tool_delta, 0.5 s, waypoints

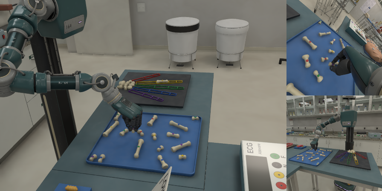R -77 637 938, 0 100 0, 97 0 -25, 0, tips 15 35 125, 16 55 126, 7 44 66, -10 40 59, -21 40 53. Base. Camera 687, -3 47 88, 100 6 0

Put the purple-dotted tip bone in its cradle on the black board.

R632518491500501443501t501508498i501491497m500500500r500501499l500501499 B500500500
